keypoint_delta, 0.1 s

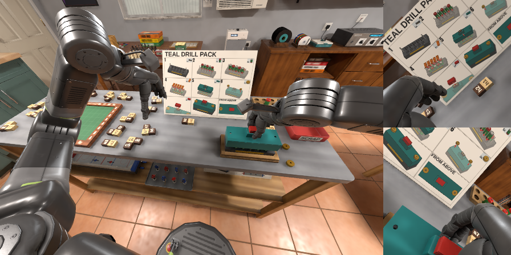R 204 342 292, 0 100 0, 14 0 99, 22, tips 15 28 124, 24 65 125, 6 65 125, -10 40 58, -21 41 52. L -130 249 342, 0 100 -1, -31 -1 -95, 96, tips 15 12 123, 21 -106 124, 4 -106 125, -13 -107 122, -28 -104 102. Base. Head 18 40. Camera 416, -3 73 68, 100 4 0

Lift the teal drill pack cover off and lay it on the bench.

R501473500501500515497500486t503528490i498485495m499486494r500501499l500501499 Lt500500500i500500500m500500500
